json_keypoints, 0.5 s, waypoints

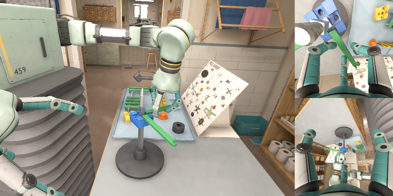R 350 -234 268, 18 55 -81, -70 65 29, 142, tips 0 -82 147, 71 41 146, -71 41 146. L 490 97 198, -12 15 -98, -75 64 19, 41, tips 0 28 147, 26 -15 147, -24 -14 146. Base. Camera 553 -399 471, -19 88 -43, 97 24 5
{"right": {"points": [328.4, -299.8, 365.5, 406.5, -286.2, 244.3, 292.5, -180.8, 291.2], "thumb": [0.0, -82.2, 146.7], "index": [71.5, 41.2, 146.5], "middle": [-71.4, 41.3, 146.2]}, "left": {"points": [505.2, 78.9, 315.6, 467.6, 116.0, 203.6, 512.9, 77.4, 192.0], "thumb": [0.0, 27.5, 146.9], "index": [25.7, -14.9, 146.6], "middle": [-24.1, -13.6, 146.5]}, "base": [0.0, 0.0, 0.000]}

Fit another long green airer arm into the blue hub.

{"right": {"points": [328.5, -300.1, 365.5, 406.5, -286.5, 244.2, 292.6, -181.2, 291.1], "thumb": [0.0, -82.9, 146.7], "index": [71.3, 40.5, 146.4], "middle": [-71.3, 41.3, 146.2]}, "left": {"points": [484.1, 124.9, 358.1, 450.6, 161.1, 245.4, 488.2, 124.9, 235.2], "thumb": [0.0, 24.5, 146.9], "index": [22.2, -12.6, 146.6], "middle": [-21.1, -12.6, 146.4]}, "base": [0.0, 0.1, 0.000]}
